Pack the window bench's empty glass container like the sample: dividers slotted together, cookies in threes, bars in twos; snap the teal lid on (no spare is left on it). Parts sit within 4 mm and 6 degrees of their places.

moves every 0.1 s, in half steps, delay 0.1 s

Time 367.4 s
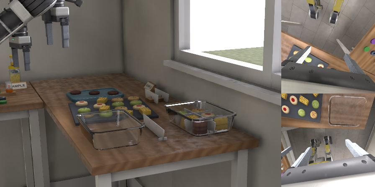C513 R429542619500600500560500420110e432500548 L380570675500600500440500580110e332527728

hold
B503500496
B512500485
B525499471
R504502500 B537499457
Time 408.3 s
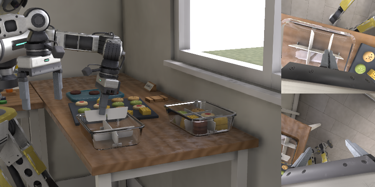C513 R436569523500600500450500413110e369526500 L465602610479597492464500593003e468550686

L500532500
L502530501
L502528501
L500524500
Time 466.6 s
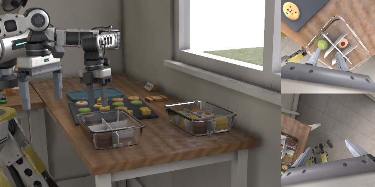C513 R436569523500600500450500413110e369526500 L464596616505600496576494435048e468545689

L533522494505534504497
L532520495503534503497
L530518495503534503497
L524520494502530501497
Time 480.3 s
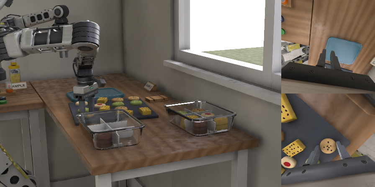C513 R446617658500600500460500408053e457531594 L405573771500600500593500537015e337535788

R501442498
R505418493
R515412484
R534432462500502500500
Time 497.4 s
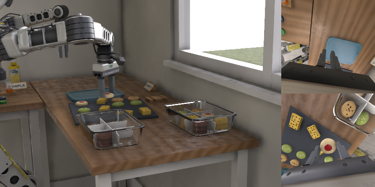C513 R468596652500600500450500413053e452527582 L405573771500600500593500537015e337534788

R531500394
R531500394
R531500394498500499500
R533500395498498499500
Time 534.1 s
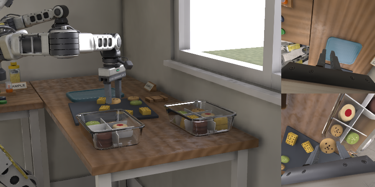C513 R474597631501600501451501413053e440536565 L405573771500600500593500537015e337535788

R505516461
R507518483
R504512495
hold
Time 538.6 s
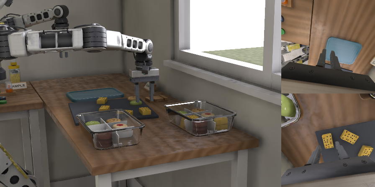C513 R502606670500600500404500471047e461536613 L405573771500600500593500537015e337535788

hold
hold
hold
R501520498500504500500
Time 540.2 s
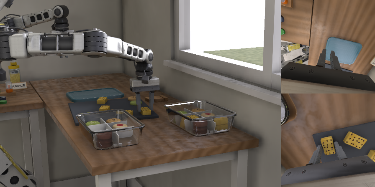C513 R503615670500600500404500473038e462540614 L405573771500600500593500537015e337535788

R500500500500500500497
hold
R500500500500500500497
hold
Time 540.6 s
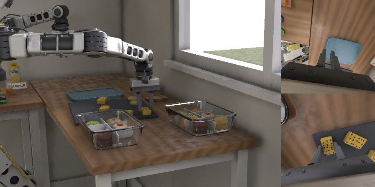C513 R503615670500600500404500473034e462540614 L405573771500600500593500537015e337535788

hold
R500472500
R499442497
R498422488 L500500500
R495424479500502500500
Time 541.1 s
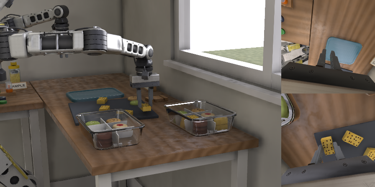C513 R503607669500600500404500473034e461535611 L405573771500600500593500537015e337535788

R495444470500512500500
R492470465500524500500
R492486456500532500500
R491494447499534502500
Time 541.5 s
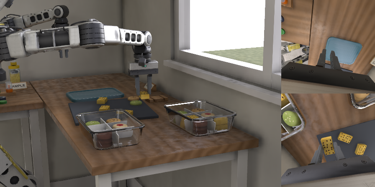C513 R501596663501600500401501485034e460531602 L405573771500600500593500537015e337535788

R489496440499536502500
R488500437500538500500
R489500435500538500500
R489500435500536500500e477496444
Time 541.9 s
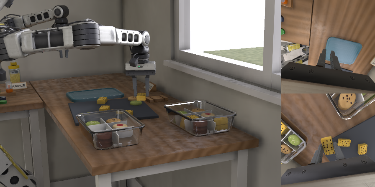C513 R499596650500600500401500513034e456531590 L405573771500600500593500537015e337535788

R487500435500536500500
R487500435500536500500
R488500433499536502500
R489500435499536502500
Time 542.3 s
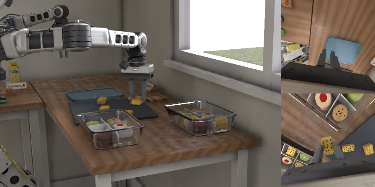C513 R496596635500600500408500539034e450532578 L405573771500600500593500537015e337534788

R487500435500536500500
R487500435500536500500
R487498435500538500500
R489498435500538500500
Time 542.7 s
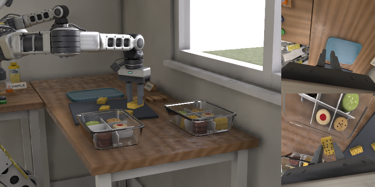C513 R494596621500600500422500563034e443534568 L405573771500600500593500537015e337534788

R489500435500536500500
R489500435499536502500
R489500435499536502500
R488500439500536500500
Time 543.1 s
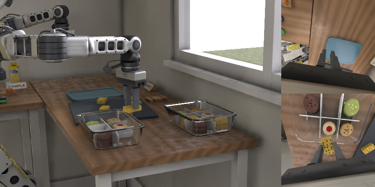C513 R491596607500600500443500582034e435537560 L405573771500600500593500537015e337534788

R490500449500532500500
R492502456500526500500
R491504451498516499500
R490508449
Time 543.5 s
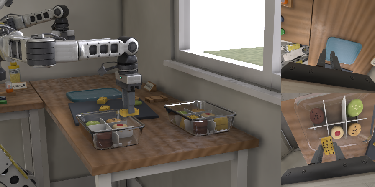C513 R489596596500600501462500593034e428540555 L405573771500600500593500537015e337534788

R490514466
R492516488
R494512500
hold
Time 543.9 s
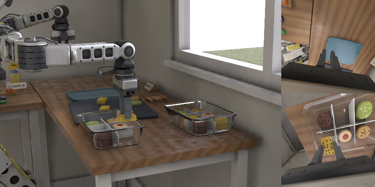C513 R487599590500600500463500593034e425541553 L405573771500600500593500537015e337534788

hold
hold
hold
R502518501
R504538501502500501500
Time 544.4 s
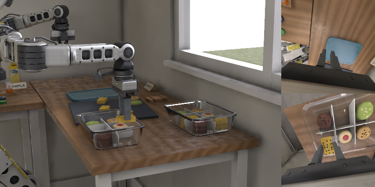C513 R487600590500600500463500593034e425541553 L405573771500600500593500537015e337534788

R502550501
R499550502
R500544500
R502540501
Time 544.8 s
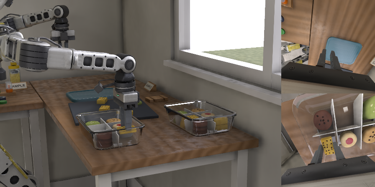C513 R487611590500600501463499593034e426541554 L405573771500600500593500537015e337534788

R500532500
R500524500
R500514500
hold
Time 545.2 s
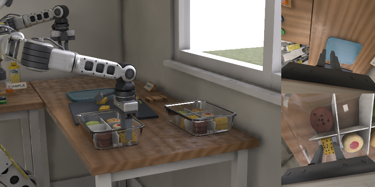C513 R487616590500600501463499593034e428541555 L405573771500600500593500537015e337534788

hold
hold
R500498500500500500505
hold
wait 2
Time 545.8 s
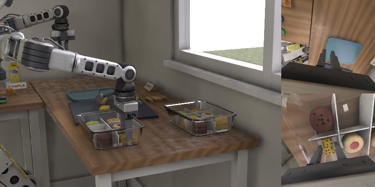C513 R487616590500600501463499593039e428541555 L405573771500600500593500537015e337534788

R500488500
R500464500
R499438502
R500420506
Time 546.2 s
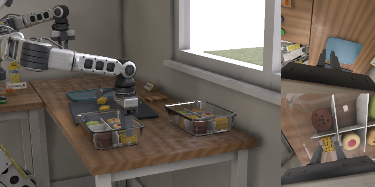C513 R487609590500600501463499593039e426541554 L405573771500600500593500537015e337534788

R500424517499504502508
R499442536499510502500
R497464561500518500500
R495484582500526500500
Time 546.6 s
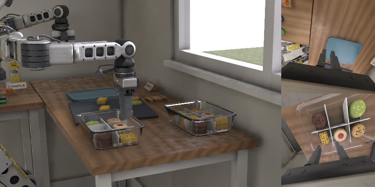C513 R487596598500600501470499595047e428539555 L405573771500600500593500537015e337534788

R495496595499530502500e548480536 Le501500498
R494500601499532502500e551476544
R494500603498532499500e555476552
R493502605500532500500e553480556
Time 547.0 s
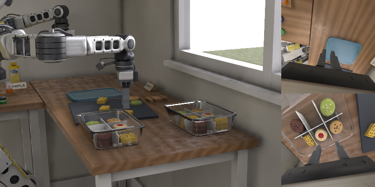C513 R486595619500600499493501600047e440535565 L405573771500600500593500537015e337535788

R494500603500532500500e550478559
R494502603500532500500e548478564
R494502601500532500500
R494504597500534500500
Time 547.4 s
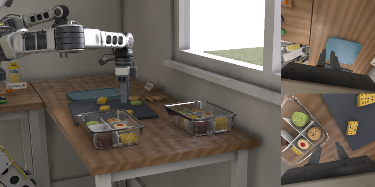C513 R484596642499600499517501599047e451530579 L405573771500600500593500537015e337535788

R495508588503532499500
R495516578503524499500
R496526565500514500500
R497536557500506500500
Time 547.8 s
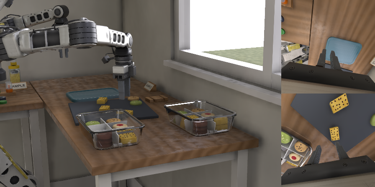C513 R483599659500600499534501594047e457530593 L405573771500600500593500537015e337535788

R496538542
R494530521
R496518505
hold
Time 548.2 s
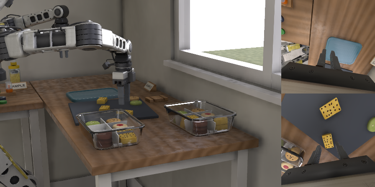C513 R482606665500600500535501594047e459532599 L405573771500600500593500537015e337535788

R498502499
hold
hold
hold
R503520499500502500500
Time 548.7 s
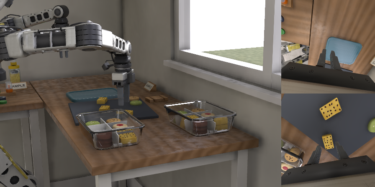C513 R482606665500600500535500594047e459533599 L405573771500600500593500537015e337535788

R503540499
R501548498502502501500
R500540500e502512505
R500524500e503502510
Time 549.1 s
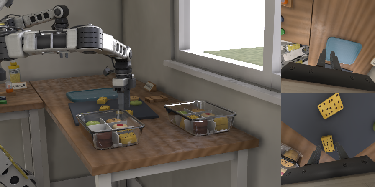C513 R482614664499600500536500593047e460536600 L405573771500600500593500537015e337535788

Re501502503
hold
R500500500500500500497
R500500500498500499496
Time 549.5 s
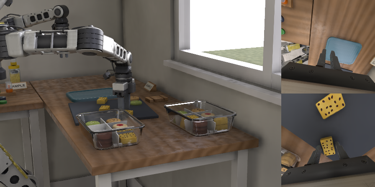C513 R482616664499600501536500593047e460536600 L405573771500600500593500537015e337534788

hold
R500500500500500500497
hold
R500500500500500500497
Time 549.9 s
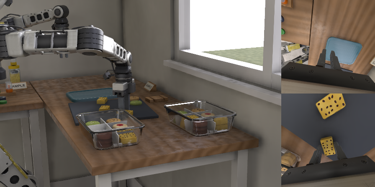C513 R482616664500600500536500593040e460536600 L405573771500600500593500537015e337534788

hold
R500498500500500500497
hold
hold
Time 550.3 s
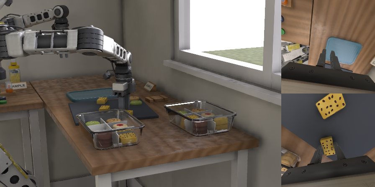C513 R482616664500600500536500593035e460536600 L405573771500600500593500537015e337534788

R500500500500500500497
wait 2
R500472500
R501440498
R503418488
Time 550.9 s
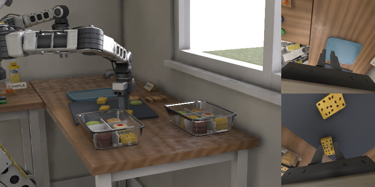C513 R482612664500600500536500593033e459534599 L405573771500600500593500537015e337534788

R501416470500498500500
R504438448500484500500
R505466427500472500500
R509488407500466500500
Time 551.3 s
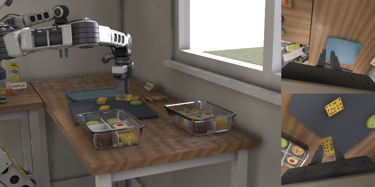C513 R483597656500600500529500596033e455530588 L405573771500600500593500537015e337534788

R509498396500466500500
R509500392500466500500
R509500392500466500500
R508500393500466500500
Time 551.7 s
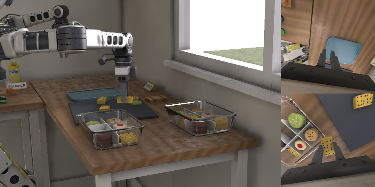C513 R485596633500600501504499600033e445533571 L405573771500600500593500537015e337534788

R508500393498466499500
R509500392498466499500
R510500394500466500500
R509502407500468500500
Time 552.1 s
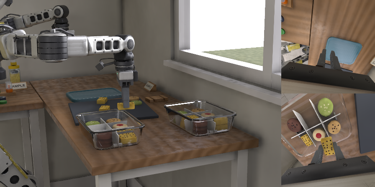C513 R487596610500600501479499598033e433537559 L405573771500600500593500537015e337534788

R508502421498472499500
R506504431498482499500
R503508439e476514484
R498514462e483512489
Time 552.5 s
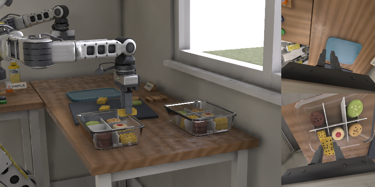C513 R488596593500600501462500593033e426540554 L405573771500600500593500537015e337535788

R494516487e491508496
R496510500e497502501
Re499500502
hold
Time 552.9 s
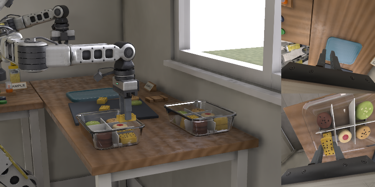C513 R487599590500600500463500593033e425541553 L405573771500600500593500537015e337535788

hold
hold
R502522501
R502544501499500502500
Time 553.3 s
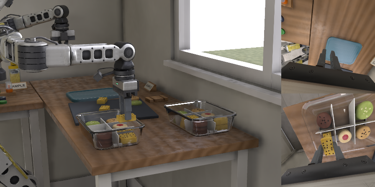C513 R487601590501600500463500593033e425541553 L405573771500600500593500537015e337535788

R500550500
R499544502
R498538499
R500528500
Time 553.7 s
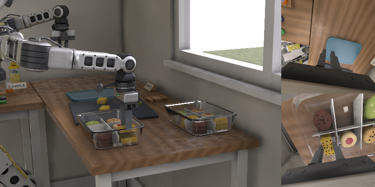C513 R487611590500600500463500593033e427541554 L405573771500600500593500537015e337535788

R500516500
hold
hold
R500500500500500500506
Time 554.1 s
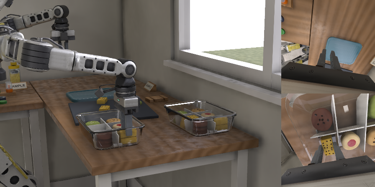C513 R487613590500600500463500593033e427541554 L405573771500600500593500537015e337535788

hold
hold
hold
R500494500
R500470500
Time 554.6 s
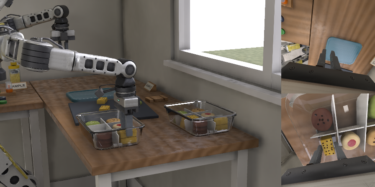C513 R487613590500600500463500593039e427541554 L405573771500600500593500537015e337535788

R499444502500500500508
R496428516
R491426533500498500500
R485448550500484500500
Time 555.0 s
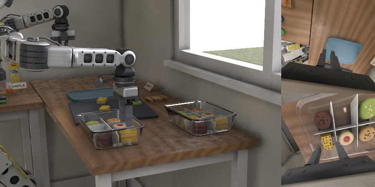C513 R487600593500600500462500593047e426540554 L405573771500600500593500537015e337535788

R480476565500470500500
R477494585500462500500
R471500600500460500500e540484529
R469502606500462500500
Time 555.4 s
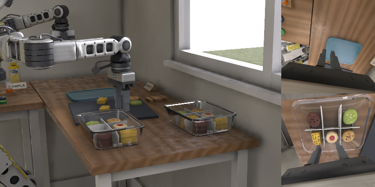C513 R482595608500600500443500582047e432538558 L405573771500600500593500537015e337535788

R469502606502462501500
R470502609502462501500e554472554 Le501500498
R470500609500462500500e555462563
R471498607500462500500e554468571
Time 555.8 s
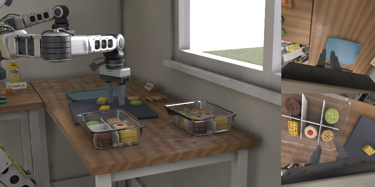C513 R475595632500600500422500562047e444532570 L405573771500600501593500537015e337535788

R469500606500462500500
R469500606502462501500
R469502606502462501500
R474502599502462501500
